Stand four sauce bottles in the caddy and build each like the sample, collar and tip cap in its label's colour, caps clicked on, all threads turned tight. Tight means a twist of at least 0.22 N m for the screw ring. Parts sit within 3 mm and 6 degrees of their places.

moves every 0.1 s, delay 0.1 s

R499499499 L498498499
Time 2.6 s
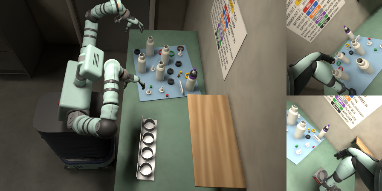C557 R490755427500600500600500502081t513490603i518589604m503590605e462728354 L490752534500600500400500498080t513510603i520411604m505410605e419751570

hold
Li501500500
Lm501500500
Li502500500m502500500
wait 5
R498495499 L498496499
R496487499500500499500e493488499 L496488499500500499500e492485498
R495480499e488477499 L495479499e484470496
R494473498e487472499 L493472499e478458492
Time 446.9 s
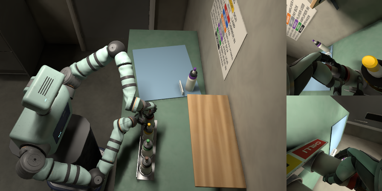C557 R511806404585553493508500600050t514509604i517571605m503571605e442794319 L511785404500600500419500441040t513488605i520435605m505435605e468713455

L498499499500504501500t501486497i500505499m500505498
L499499499500522501500t502476494i499510498m500510496
L499499500500541500500t501474493i499512498m500512496
L499499501500549500500t501475493i499514497m500514496
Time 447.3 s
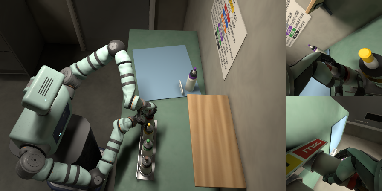C557 R511806404585553494508499600050t514509604i517571605m503571605e442794319 L511786404499600501402499479037t514485604i520435605m505436605e467717464

L498498501499551500500
L498498500499552500500e485519539
L499499500499552500500
L499499499499552500500
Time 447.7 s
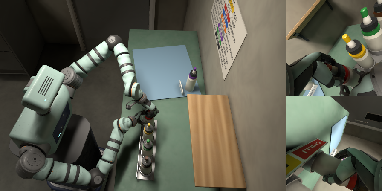C557 R511806404585553493508500600050t514509604i517571605m503571605e442794319 L511786404499600501411499546036t513485604i521436605m505436605e462725481

L499499499499551500500
L500499500499551500500
Rt501536490i500476496m501486497 L500499500499551500500
L500499499499551501500
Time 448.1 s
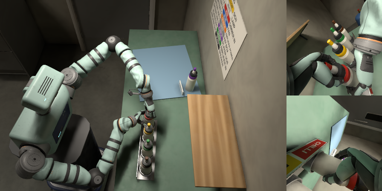C557 R511806404585553493508500600050t514509604i517571605m503571605e442794319 L511786404500600501470499595036t513485604i521436605m505436605e462734484

L499499498499548501500
L498498498499530500500
L498498498499511500500
hold
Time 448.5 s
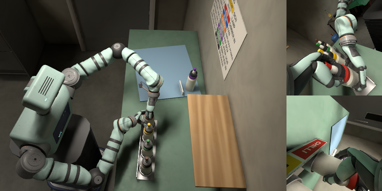C557 R511806404585553493508499600050t513509604i518571605m504571605e442794319 L512786404500600500516500599036t513485604i521436605m505436605e467740479

hold
Lt501481496i498510499m500510498
L498497498500500501500t500493499i499503499m500503499
Lt500501500i500499500m500499500
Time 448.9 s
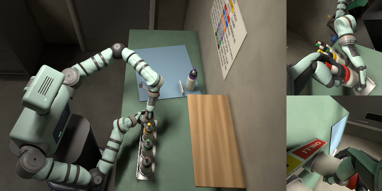C557 R511806404585553493508499600050t513509604i518571605m504571605e442794319 L511786404499600500516500599037t513486604i520436605m505436605e467739479

L498498498500496500500t500501500i501499500m500499500
L499498499501477500500t500501500i500498500m500498500
L499498500501458500500t501501500i500497500m500497500e485482516
L498498500500450499500t501505500i500494500m500495500
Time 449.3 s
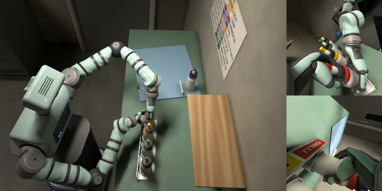C557 R511806404585553494508499600050t513509604i518571605m504571605e442795319 L511786404499600501482498598043t512489604i521434605m505434605e464735483

L498498499500448499500i500496500
L498498499500448499500t500503500m500498500
L498498499500449499500t499500500
L499498498500448499500
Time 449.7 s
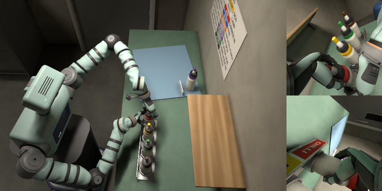C557 R511806404585553493508499600050t513509604i518571605m504571605e442795319 L511786404498600501418498557050t513493604i521430605m505430605e461726482

L500498499501447499500t500499500
L500498499501447499500i499500500e515478460
L499497499501448498500
L499497499502448499500
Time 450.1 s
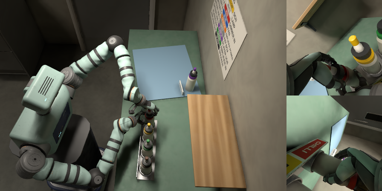C557 R511806404585553493508499600050t513509604i518571605m504571605e442794319 L511786404499600499402498480049t513492604i520430605m505430605e466717467

L499498499502451499500
L499498499502470499500
L499497499502490499500
hold
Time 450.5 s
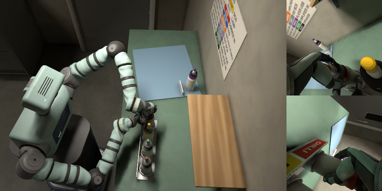C557 R511806404585553494508499600050t513509604i518571605m504571605e442794319 L511785403500600500421500438049t513492604i520430605m505430605e468711453

hold
Rt504536490 L498498500500500500500
hold
L499499500t500495500i500505500m500505500
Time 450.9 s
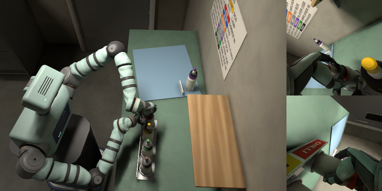C557 R511806404585553493508500600050t513509604i518571605m504571605e442794319 L511785404500600500421500438049t513492604i520430605m505430605e468711453

L500499502
L500499502t500495500i500505500m500505500
Lt500496500i500505500m500505500
Lt500501500i500505500m500502500
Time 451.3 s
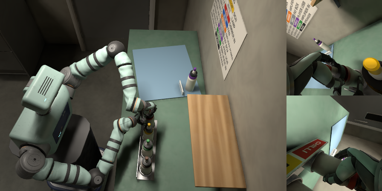C557 R511806404585553493508500600050t513509604i518571605m504571605e442794319 L511786404500600500421500438040t513488605i520436605m505436605e468711453

Lt500496500i500501500
L499499500500511500500t501485498i500505499m500506498
L499499500499532500500t502475494i499509498m500510496
L499499500499546500500t501474494i499512498m500512497
L499499501500551500500t501474493i499514498m500513497
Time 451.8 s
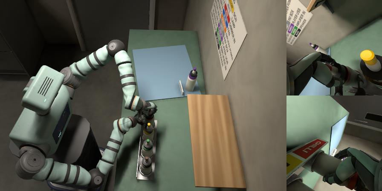C557 R511806404585553494508499600050t514509604i518571605m504571605e442794319 L512786404499600500406499466037t514486604i520436605m505436605e467717466

L498499501500552500500e487522542
L498499500499552500500i498514497m500513496
L499499499499552500500
L499499500499551500500
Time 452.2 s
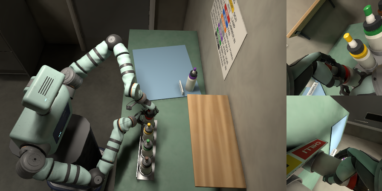C557 R511806404585553493508500600050t514509604i518571605m504571605e443795319 L511786404499600501409499542036t514485604i520436605m505436605e461725482

L499499500499551500500
L500499500499551500500
L500499499499551501500
L499499499499552501500
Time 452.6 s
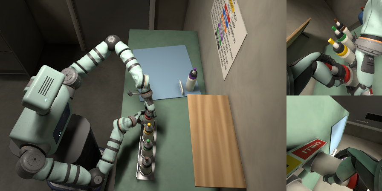C557 R511806404585553493508500600050t513509604i518571605m504571605e443795319 L512786405500600501465499594036t514485604i520436605m505437605e463734484

L498499499499540500500
L498499499499519500500
hold
hold
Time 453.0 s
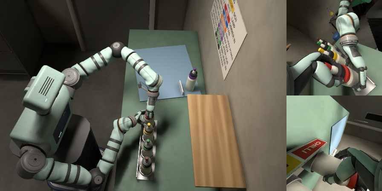C557 R511806404585553493508500600050t513509604i518571605m504571605e443795319 L512786404500600500511500599036t513485604i520436605m505437605e466739480

hold
Lt500487498i499507499m500507499
L499498498501500500500t501500500i500501500m500501500
Lt500501500i500499500m500499500
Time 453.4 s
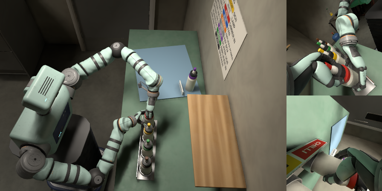C557 R511806404585553493508500600050t513509604i518571605m504571605e442795319 L511786404500600500511500599037t513486605i520436605m505436605e467738480

L499499499500497500500t500501500i500498500m500498500
L499499500500478500500t500501500i500498500m500498500e492489508
L499499500501458500500t500502500i500497500m500498500
L498497500500450499500t500505500i500495500m500495500
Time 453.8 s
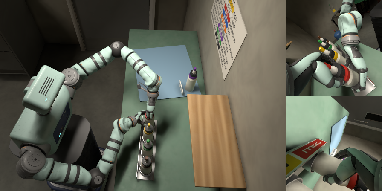C557 R511806404585553493508500600050t513509604i518571605m504571605e442794319 L512786404499600501487499599042t513488605i520433605m505433606e463734483

L497497499500449499500m500494500
L498498498500449499500t499502500i500498500m500497500
L499498498500449499500m500500499
L499497498499449499500m500501500
